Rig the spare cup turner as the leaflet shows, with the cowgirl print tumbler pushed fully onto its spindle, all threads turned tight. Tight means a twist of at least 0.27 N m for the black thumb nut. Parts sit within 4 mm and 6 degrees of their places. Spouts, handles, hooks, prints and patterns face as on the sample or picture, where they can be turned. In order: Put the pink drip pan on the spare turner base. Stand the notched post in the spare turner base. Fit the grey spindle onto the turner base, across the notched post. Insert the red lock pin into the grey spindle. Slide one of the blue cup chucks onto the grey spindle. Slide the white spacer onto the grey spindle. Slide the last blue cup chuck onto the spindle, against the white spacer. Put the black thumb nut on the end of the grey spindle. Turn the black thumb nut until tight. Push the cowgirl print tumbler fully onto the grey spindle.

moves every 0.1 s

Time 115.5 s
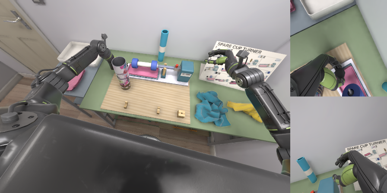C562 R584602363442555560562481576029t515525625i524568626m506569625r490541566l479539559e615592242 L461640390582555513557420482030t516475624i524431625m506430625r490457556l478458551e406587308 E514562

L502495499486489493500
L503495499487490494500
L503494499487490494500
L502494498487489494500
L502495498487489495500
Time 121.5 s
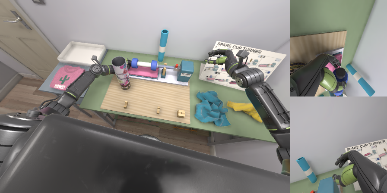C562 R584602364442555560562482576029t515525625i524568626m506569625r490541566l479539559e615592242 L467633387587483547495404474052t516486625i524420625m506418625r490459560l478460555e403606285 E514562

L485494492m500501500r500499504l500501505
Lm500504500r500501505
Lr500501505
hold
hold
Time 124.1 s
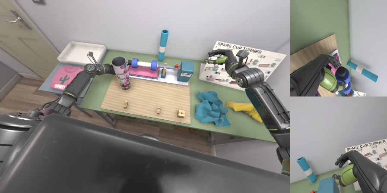C562 R584602364442555560562481576029t515525625i524568626m506569625r490541566l479539559e616592242 L464631386596485524500416446050t515486625i524421626m506421625r488440601l478461559e405607285 E514562

L499497502515509507500r500498503
L499497501514509507500r500498503
L499496501514510508500r500499503
L499497502514510508500r500499503
L500497502514509507500r500499503
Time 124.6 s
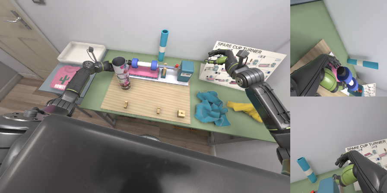C562 R584602364442555560562481576029t515525625i524568626m506569625r490541566l479539559e616592242 L463631386600494505499431427050t515486625i524421626m506421625r488438605l478461559e408607289 E514562

L500496501514509507500r500498503
L500495501514510508500r500498503
L500496501514510508500r500498503
L500497501514510508500r500498503
L500496501514510508500r500498503
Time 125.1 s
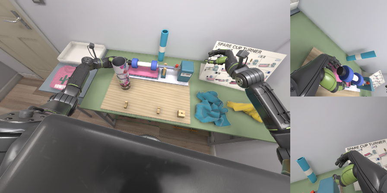C562 R584602364442555560562481576029t515525625i524568626m506569625r490541566l479539559e616592242 L463630387598511485492454412050t515486625i524421626m506421625r488434610l478461559e411605295 E514562

L500495501514510508500r500497503
L500496501513510508500r499497503
L500496501513510508500r499497503
L501495501514510508500r500497503
L501495501514510508500r500497502
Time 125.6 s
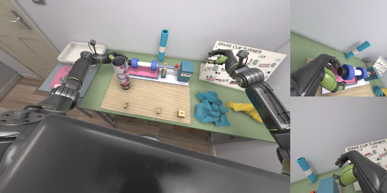C562 R584602364442555560562481576029t515525625i524568626m506569625r490541566l479539559e616592242 L463629387591530472479476405050t515486625i524421626m506421625r488430615l478461559e414601301 E514562

L501495501513510508500r500497502
L501496501512511508500r500497502
L501496501513511508500r500498502
L501495501513511508500r500498502
L501495500513511508500r500497502
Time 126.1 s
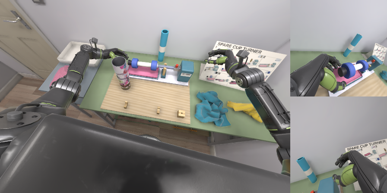C562 R584602363442555560562481576029t515525625i524568626m506569625r490541566l479539559e616592242 L463628388579551465462494408050t515486625i524421626m506421625r488426618l478461559e416596307 E514562

L501495500513511508500r500497502
L501495500513511508500r500497502
L501495500512511508500r500497502
L501496500512511507500r500497502
L501496500512512507500r500498501
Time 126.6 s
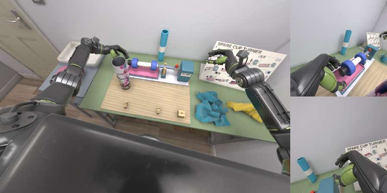C562 R584602363442555560562481576029t515525625i524568626m506569625r490541566l479539559e616592242 L463627389562569464444508418049t515485625i524421626m506421625r488421622l478461559e418591312 E514562

L501496500512512508500
L501496500512512508500
L502495500512513507500
L502496500512513507500
L501496500512512507500
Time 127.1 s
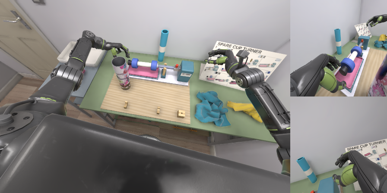C562 R584602363442555560562481576029t515525625i524568626m506569625r490541566l479539559e615592242 L463626390544584469425515436049t515485625i524421626m506421625r488420622l478461559e421586316 E514562

L501496499512513507500
L501496499511513506500
L501497500511513506500
L501498499512513506500
L501497499512513505500
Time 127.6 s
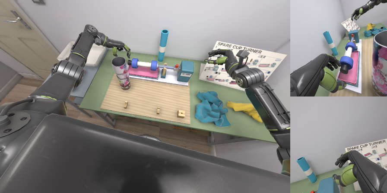C562 R584602363442555560562482576029t515525625i524568626m506569625r490541566l479539559e615592242 L463626390527594480410517460049t515485625i524421626m506421625r488420622l478461559e423583319 E514562

L500498499512514505500
L501498499511513505500
L501499499510512504500
L500500498509510503500
L500500498506506502500
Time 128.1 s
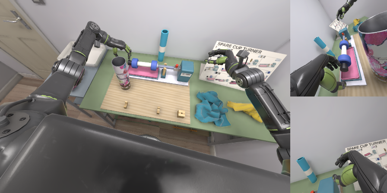C562 R584602363442555560562482576029t515525625i524568626m506569625r490541566l479539559e615592242 L463626391516598494403515484049t515485625i524421626m506421625r488420622l478461559e424582320 E514562

hold
hold
hold
L499504497498498499500
L499509494496496499500
L500507486e488509490
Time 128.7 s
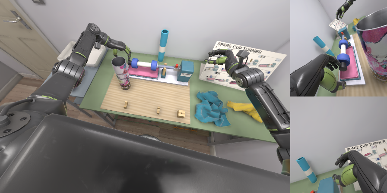C562 R584602363442555560562481576029t515525625i524568626m506569625r490541566l479539559e615592242 L463628390517598492403516481049t515485625i524421625m506421625r488420622l478461559e423583319 E514562

L501503478
L502503473
L503504473
L501506477
L499504482
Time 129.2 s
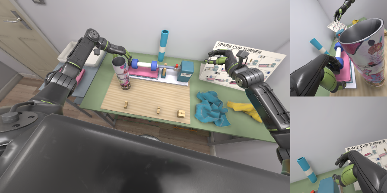C562 R584602363442555560562481576029t515525625i524568626m506569625r490541566l479539559e616592242 L464628381518598493403516480049t515485625i524421626m506421625r487421621l478461559e413590310 E514562

L499498490
L500492501
L499491519
L498496533
L498500533
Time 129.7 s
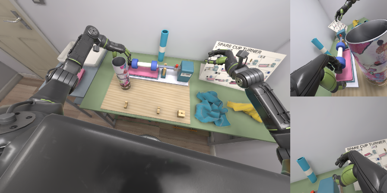C562 R584602364442555560562481576029t515525625i524568626m506569625r490541566l479539559e616592242 L463626385517598491403515480049t515485625i524421626m506421625r488420622l478461559e418586315 E514562

L499505518
L499509501
L500505486
L501501477
L502502474
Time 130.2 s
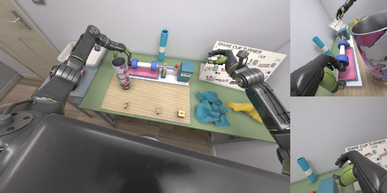C562 R584602363442555560562481576029t515525625i524568626m506569625r490541566l479539559e615592242 L463628386518598492403516480049t515485625i524421625m505422624r488420622l478461559e418587315 E514562

L502504474
L501507476
L500504482
L500497491
L500492504
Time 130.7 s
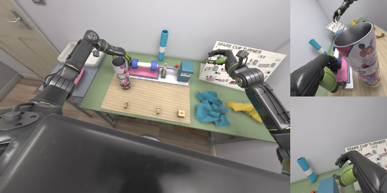C562 R584602364442555560562481576029t515525625i524568626m506569625r490541566l479539559e615592242 L463628378517598493403516480049t515485625i524421626m506421625r487420621l478461559e411591308 E514562

L499492522
L497496535
L498501531
L499506514
L499508497
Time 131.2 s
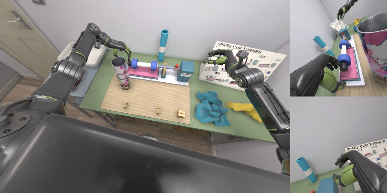C562 R584602363442555560562482576029t515525625i524568626m506569625r490541566l479539559e615592241 L463628390517598491403515481049t515485625i524421626m506421625r488420622l478461559e423582319 E514562

L500504483
L501501476
L502502474
L502505474m501500501e481512483
L500507477
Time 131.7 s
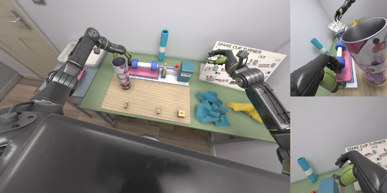C562 R584602363442555560562481576029t515525625i524568626m506569625r490541566l479539559e616592242 L464628382518598493403516480048t515485625i524421626m505423624r488420622l478461559e414590311 E514562

L499502485
L500495494
L500491508
L499493525
L497498536
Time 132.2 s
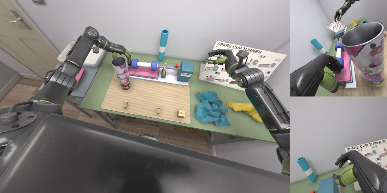C562 R584602364442555560562481576029t515525625i524568626m506569625r490541566l479539559e616592242 L463626383517598492403515480049t515485625i524421626m506422625r488420622l478461559e415588313 E514562

L498502528
L499507511
L499508494
L500502481
L501502475
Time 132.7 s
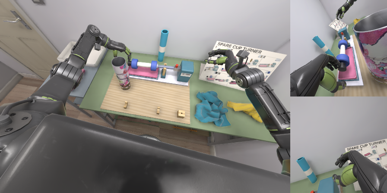C562 R584602363442555560562481576029t515525625i524568626m506569625r490541566l479539559e615592242 L463628387517598492403516481049t515485625i524420626m506422625r488420622l478461559e419585316 E514562

L502503474m500499500
L502506475
L500506478m501498501
L499500486
L500494495
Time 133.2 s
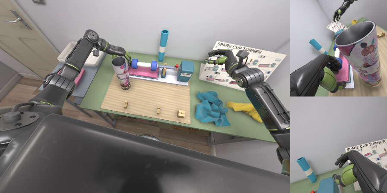C562 R584602364442555560562481576029t515525625i524568626m506569625r490541566l479539559e616592242 L463628378517598493403516480049t515485625i524421626m506421625r487420621l478461559e411591309 E514562

L500492511
L498494528
L498498535
L499503525
L499508508
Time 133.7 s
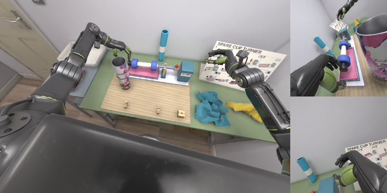C562 R584602363442555560562482576029t515525625i524568626m506569625r490541566l479539559e615592242 L463627390517598491403515481049t515485625i524421626m506421625r488420622l478461559e423582319 E514562

L499507491
L500502479
L501502474
L502503474
L502505476
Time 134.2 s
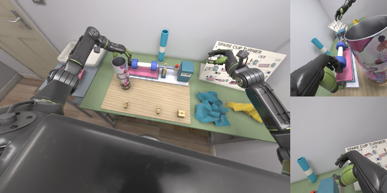C562 R584602363442555560562481576029t515525625i524568626m506569625r490541566l479539559e616592242 L464628382518598493403516480048t515485625i524421626m506423624r488420622l478461559e415589312 E514562

L499505479e485507487
L499499488
L500493498
L499492515
L497495530
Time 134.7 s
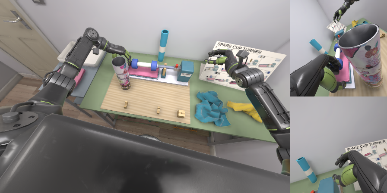C562 R584602364442555560562481576029t515525625i524568626m506569625r490541566l479539559e616592242 L463626381517598492403515480049t515485625i524421626m506422625r488420622l478461559e413589311 E514562

L498498535
L499498522
L499499506
hold
hold
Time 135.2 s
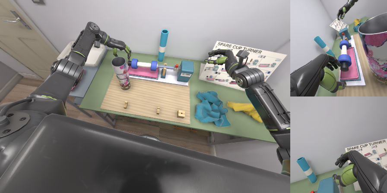C562 R584602363442555560562482576029t515525625i524568626m506569625r490541566l479539559e615592241 L463626390517598491403515481049t515485625i524421626m506422625r488420622l478461559e422582319 E514562

hold
hold
hold
L501499499
hold
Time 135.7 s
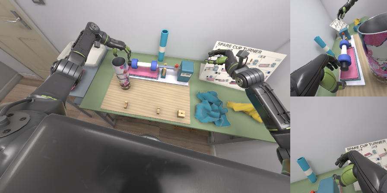C562 R584602363442555560562482576029t515525625i524568626m506569625r490541566l479539559e615592242 L463626390517598491403515481049t515485625i524421626m506422625r488420622l478461559e422582319 E514562

hold
hold
L499505498500499500500
L499510496
L501507487
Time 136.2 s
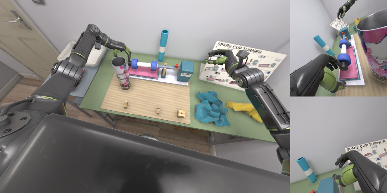C562 R584602363442555560562481576029t515525625i524568626m506569625r490541566l479539559e615592242 L463628390518598492403516480049t515485625i523421625m506422625r488420622l478461559e422583319 E514562

L503503477
L503504473500500501500
L503505474
L501506477
L500504482
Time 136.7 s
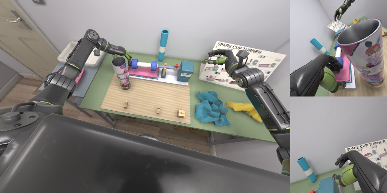C562 R584602364442555560562481576029t515525625i524568626m506569625r490541566l479539559e616592242 L464628379518598494404516479049t515485625i524421626m506422625r487420621l478461559e413591309 E514562

L499499489
L500493501
L499492520
L498495534
L498500533
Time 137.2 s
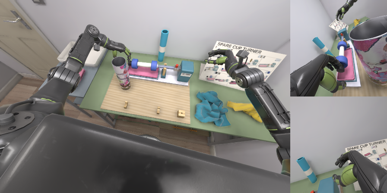C562 R584602364442555560562481576029t515525625i524568626m506569625r490541566l479539559e616592242 L463626388517598492403515479049t515485625i524421626m506422625r488420622l478461559e417587315 E514562

L499506517
L499508499
L501504484
L502503475
L503504473
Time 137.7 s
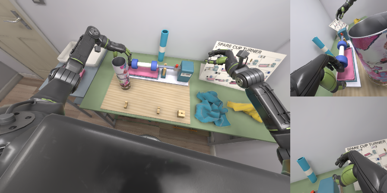C562 R584602363442555560562481576029t515525625i524568626m506569625r490541566l479539559e616592242 L464628385518598493403516479048t515485625i524421625m506423624r488420622l478461559e418588314 E514562

L502505475m500499501e482511484
L500506478
L499503484
L499497492
L499492505
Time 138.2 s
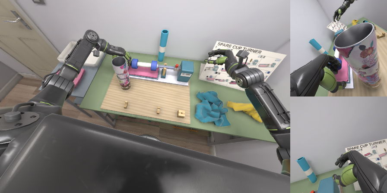C562 R584602364442555560562481576029t515525625i524568626m506569625r490541566l479539559e616592242 L463627378517598493403515479049t515485625i524421626m506421625r488420622l478461559e411591308 E514562

L498493524
L497498536
L498502528
L499507512
L500508494
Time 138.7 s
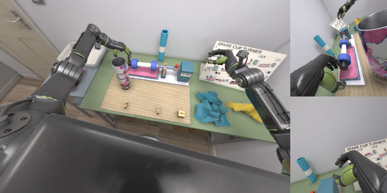C562 R584602363442555560562482576029t515525625i524568626m506569625r490541566l479539559e615592241 L463628390517598492403515480049t515485625i524422625m506421625r488420622l478461559e422583318 E514562

L502503481
L502503474
L502504474
L501506476
L500507478
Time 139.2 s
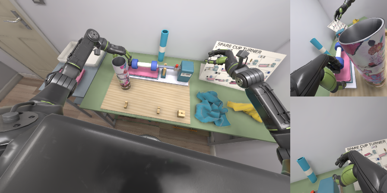C562 R584602364442555560562481576029t515525625i524568626m506569625r490541566l479539559e616592242 L464628380518598494403516479049t515485625i524421626m506422625r487420621l478461559e413590310 E514562

L499501486
L500494494
L499492510
L498494529
L497499537
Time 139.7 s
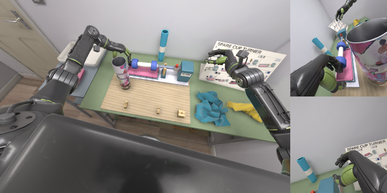C562 R584602364442555560562481576029t515525625i524568626m506569625r490541566l479539559e616592242 L463626386517598492403515479049t515485625i524421626m506421625r488420622l478461559e416588313 E514562

L498504524
L499509506
L500507489
L501503478
L502504473
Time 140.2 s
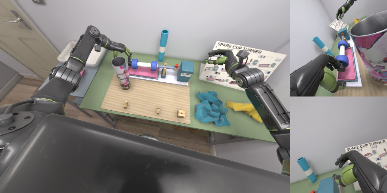C562 R584602363442555560562481576029t515525625i524568626m506569625r490541566l479539559e616592242 L463628386518598493403516479049t515485625i523421625m505422624r488420622l478461559e419587315 E514562

L502505474
L501507476e483509485
L499507479
L498499488
L499494498
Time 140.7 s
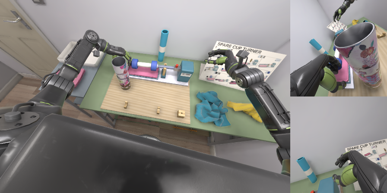C562 R584602364442555560562481576029t515525625i524568626m506569625r490541566l479539559e616592242 L464628378518598493403516479049t515485625i524421626m506421625r487419621l478461559e410591308 E514562

L499493516
L497496532
L497498534
L498498519
L499499504
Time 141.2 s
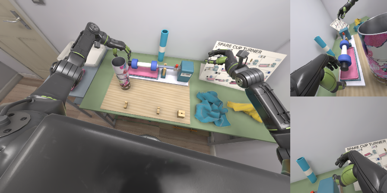C562 R584602363442555560562482576029t515525625i524568626m506569625r490541566l479539559e615592241 L462626390517598492403515480049t515485625i524421626m506421625r488420622l478461559e421582318 E514562

hold
hold
hold
L499498500496495499500t500499500i500501500r500509498
L499497500492490498500r502538470
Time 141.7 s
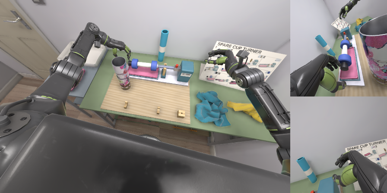C562 R584602363442555560562481576029t515525625i524568626m506569625r490541566l479539559e615592242 L462626390518598489405515474049t515485625i524421626m506421625r488426620l478461559e421583318 E514562

L499497499489487497500r502539449
L499498498488486497500r503526453
L499499498488485497500
L498500499488485496500r500501493
L498501499488485496500r500499495
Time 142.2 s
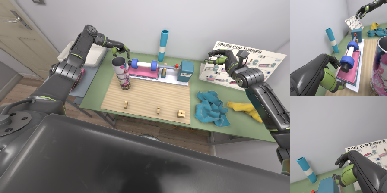C562 R584602363442555560562481576029t515525625i524568626m506569625r490541566l479539559e615592242 L462626390530592474416512447048t515484625i524422626m506421625r490461569l478461559e421584318 E514562

L499502499488486496500
L499502498488486496500
L499502499488486496500
L498502499487486496500
L499502499487486496500
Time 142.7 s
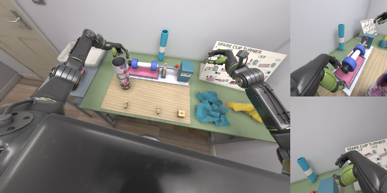C562 R584602363442555560562481576029t515525625i524568626m506569625r490541566l479539559e615592242 L462627389545581463434502425048t515484625i524422626m506421625r490460566l478461559e420586316 E514562

L499503499487486496500
L498503499488486496500
L498503499487487495500
L499503499487487495500
L500502500487487495500
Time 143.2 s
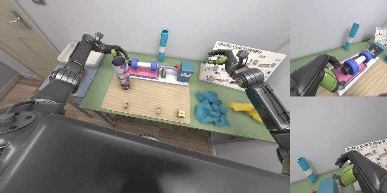C562 R584602363442555560562481576029t515525625i524568626m506569625r490541566l479539559e616592242 L462629389561567458454487412048t515484625i524422626m506421625r490460566l478461559e419588314 E514562

L499503500487488495500
L499503500486488495500
L500503500486488495500
L500503500486488496500
L500503500486488496500
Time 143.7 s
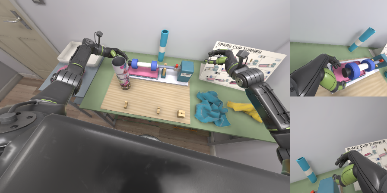C562 R584602363442555560562481576029t515525625i524568626m506569625r490541566l479539559e616592242 L463631390576550458473466410048t515484625i524422626m506421625r490460566l478461559e419590313 E514562

L500502500486488495500
L501502500486489495500
L502503500487490496500
L503502500489492497500
L502501499494495499500
